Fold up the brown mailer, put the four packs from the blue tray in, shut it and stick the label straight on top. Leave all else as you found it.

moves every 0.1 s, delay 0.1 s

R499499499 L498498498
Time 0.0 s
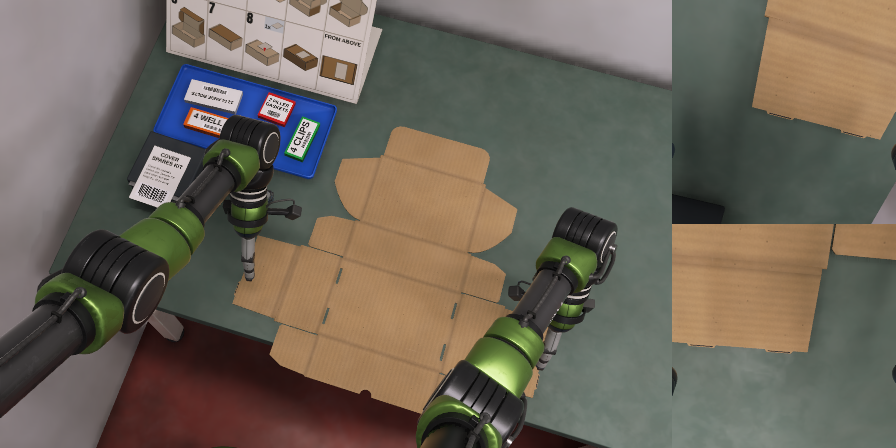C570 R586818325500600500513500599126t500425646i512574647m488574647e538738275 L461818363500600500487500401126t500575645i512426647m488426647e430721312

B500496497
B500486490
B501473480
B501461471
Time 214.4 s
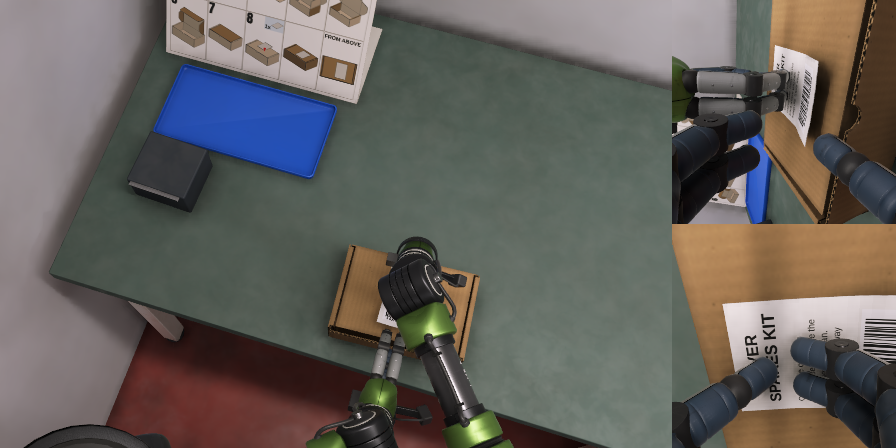C570 R529818340501600503475503403018t500482644i512517645m488517645e556756241 L516804307523545586488589456033t500527645i512477646m488477646e427753233

R497508483500500500500t500485502i500515502m500515502 L450465488487500503500
R497509484t500479501i500522501m500523501 L468478495491500502500
R499508487t500485500i500517501m500517501
R500507490498500500500t500479499i500525500m500525500
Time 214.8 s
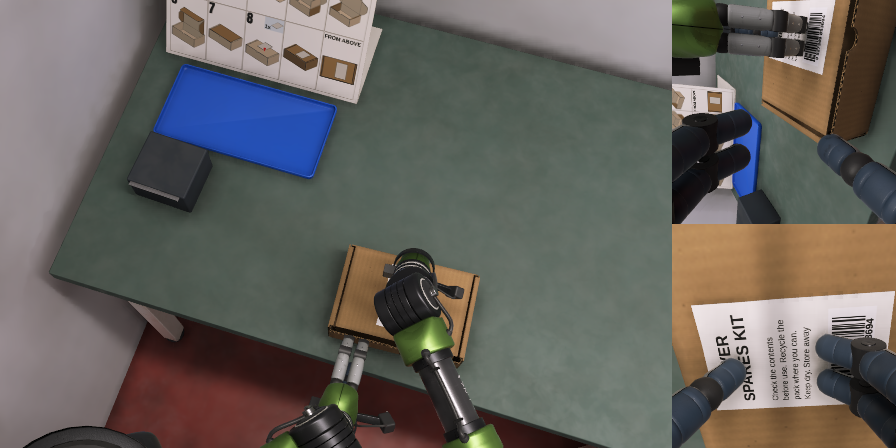C570 R527818336501600504475504403052t500462645i512531645m488531645e557757237 L503795304521556580486583446039t500529645i512473646m488472646e421750224

R501502492t500487499 L500499501
R500493493498500500500t500482498i500528499m500528499
R502479493t500488499i500522499m500522499
R506460494t500488499i500513499m500515499
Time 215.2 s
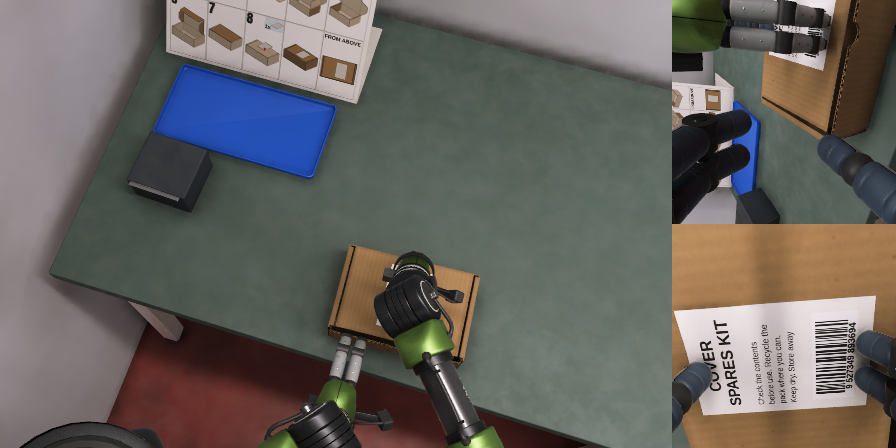C570 R527817334501600502475502403098t500442644i512558645m488558645e557757236 L503795305521556580486583445040t500529645i512472646m488472646e421750224

R522450488502500506500t500501501i500498501m500498501
R543450480504499517500t500505502i500492502m500492502
R549460477505499521500t500507502m500491502
R536474483504499516500i500495501
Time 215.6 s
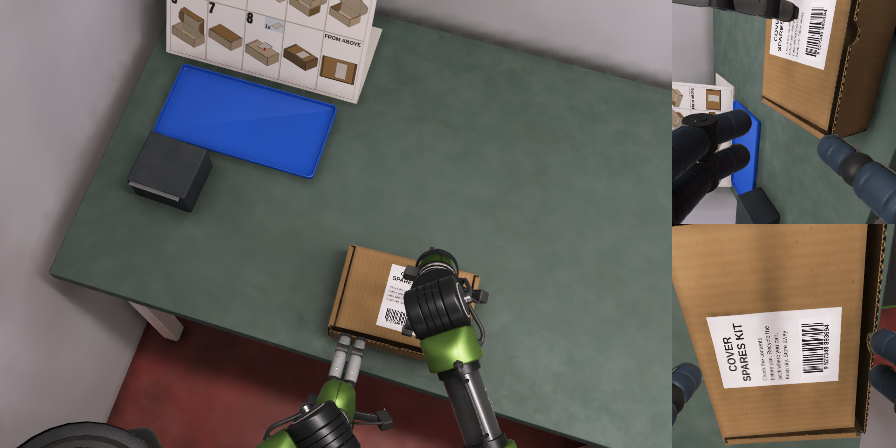C570 R537801329487599505476501403095t500444645i512556646m488556646e562758226 L503795304521556580486583445040t500529645i512472646m488472646e421750224

R518487491503500508500t500502500
R505496497
hold
hold
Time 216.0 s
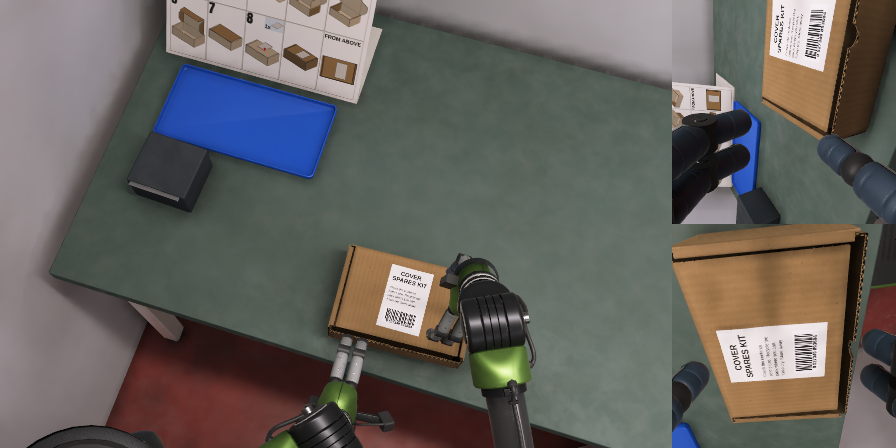C570 R542798327480598507476502403090t500446645i512554647m488554647e563758222 L503795304521556580486583446040t500529645i512472646m488472646e421750224

R511493493t500498500i500501500m500501500 L487496500t500504500i500495500m500495500
R524485486t500497500i500503500m500503500 L476492500
R534479480t500497500 L466488500t500512500i500488500m500488500
R536477479t500496500i500504500m500503500 L463487500t500504500i500496500m500496500
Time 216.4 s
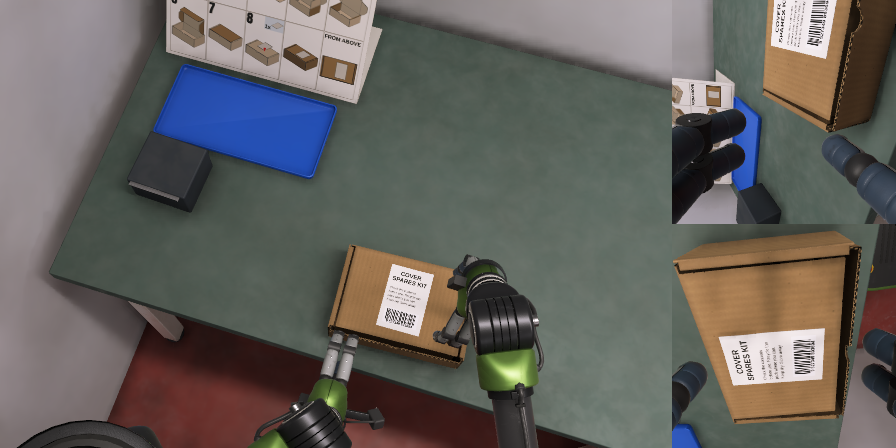C570 R547795324480598507475502403095t500443645i512556647m488556647e563758219 L497793305521556580486583445050t500534645i512467646m488467646e418747218

R536477479 L461487500t500510500i500490500m500490500
R534478481t500498500 L463488501t500515500i500485500m500485500
R525484486 L474491501t500521500i500479500m500479500
L486495500
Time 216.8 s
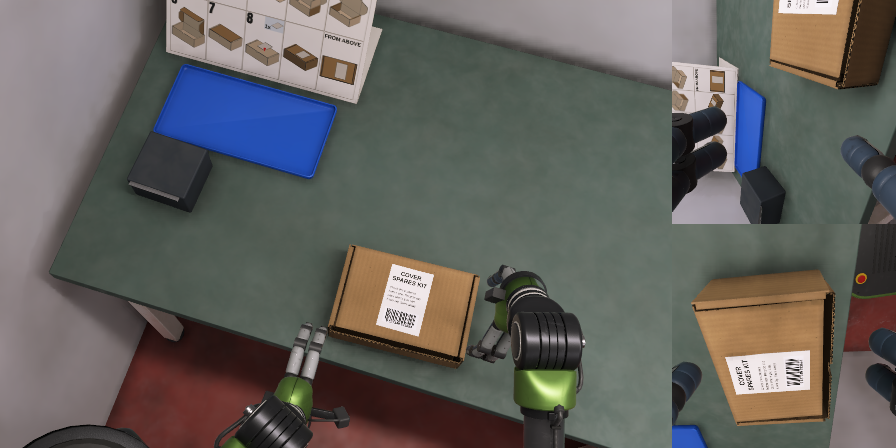C570 R558788318480598507475502403099t500441645i512558647m488557647e562757214 L485789305521556580486583445083t500551646i512451647m488451647e420742205

R505497497
L499499500
hold
hold
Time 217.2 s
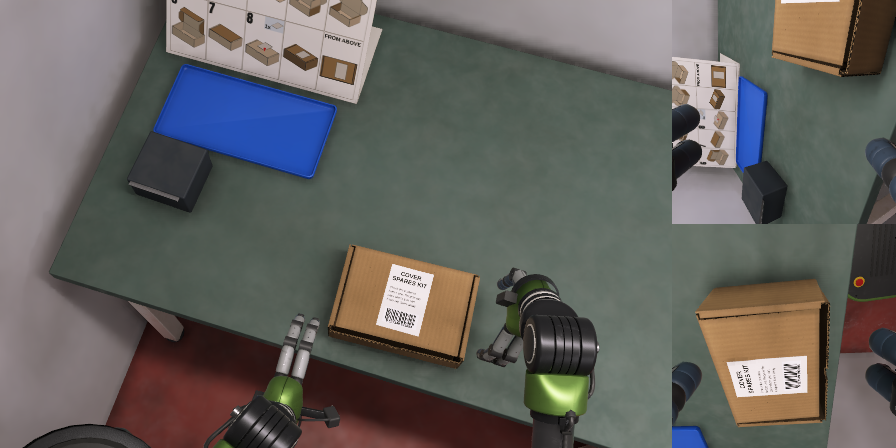C570 R560787318480598507475502403099t500441645i512558647m488557647e562757214 L484789305521556580486583445099t500559645i512442647m488442647e420742203

hold
hold
hold
hold
